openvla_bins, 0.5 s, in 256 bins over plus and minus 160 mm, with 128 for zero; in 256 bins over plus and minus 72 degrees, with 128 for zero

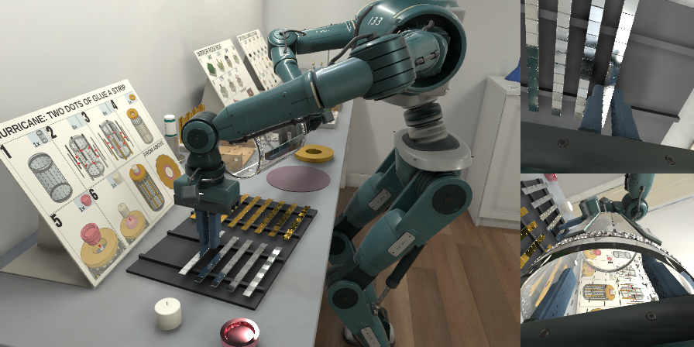R 20 -81 948, -55 34 -76, -8 -93 -35, 82. L -94 123 788, 0 92 39, -92 -15 36, 11. Base. Camera 459, 0 -92 -40

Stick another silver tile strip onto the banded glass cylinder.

128 128 128 128 128 128 255 138 45 108 128 130 129 15 128 128 128
